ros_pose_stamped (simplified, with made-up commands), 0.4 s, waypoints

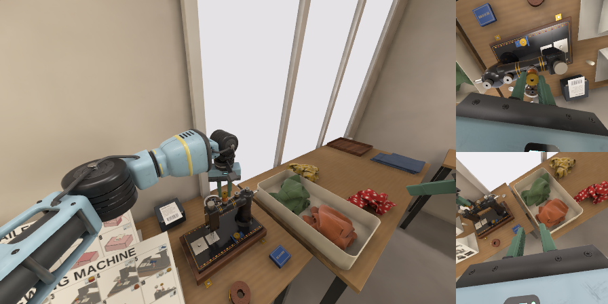R 376 -409 1249, 66 17 -73, 24 -97 -1, 30. L 557 22 1067, 0 0 -100, -10 99 0, 23. Base. Camera 115 2 1465, 89 2 -45, 2 -100 0
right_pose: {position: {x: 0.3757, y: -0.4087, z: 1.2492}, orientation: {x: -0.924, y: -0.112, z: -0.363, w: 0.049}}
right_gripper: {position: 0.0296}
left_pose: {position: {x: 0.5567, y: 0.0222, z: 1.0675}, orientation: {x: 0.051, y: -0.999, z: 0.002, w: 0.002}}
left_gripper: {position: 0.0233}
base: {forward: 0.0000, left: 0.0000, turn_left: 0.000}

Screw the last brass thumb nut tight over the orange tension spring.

right_pose: {position: {x: 0.3757, y: -0.4090, z: 1.2490}, orientation: {x: -0.924, y: -0.112, z: -0.363, w: 0.050}}
left_pose: {position: {x: 0.5567, y: 0.0212, z: 1.0665}, orientation: {x: -0.309, y: -0.951, z: 0.001, w: 0.003}}
left_gripper: {position: 0.0383}
base: {forward: 0.0000, left: -0.0001, turn_left: 0.000}
